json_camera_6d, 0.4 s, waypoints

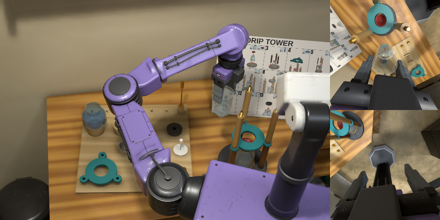R 424 81 1247, -2 67 74, 96 22 -17, 94. L 180 -53 1475, -2 67 74, -67 54 -51, 58. Base. Camera 1377, 2 -67 -74
{"right": {"position": [0.424, 0.081, 1.247], "rotation": [0.281, -0.707, 0.649, 0.960, 0.221, -0.175], "gripper": 0.094}, "left": {"position": [0.180, -0.053, 1.475], "rotation": [0.743, 0.505, -0.438, -0.668, 0.542, -0.509], "gripper": 0.058}, "base": [0.000, 0.000, 0.000]}

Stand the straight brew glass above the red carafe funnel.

{"right": {"position": [0.424, 0.081, 1.247], "rotation": [0.281, -0.707, 0.649, 0.960, 0.221, -0.174], "gripper": 0.094}, "left": {"position": [0.268, -0.049, 1.433], "rotation": [0.760, 0.492, -0.424, -0.649, 0.557, -0.518], "gripper": 0.052}, "base": [0.000, 0.000, 0.000]}
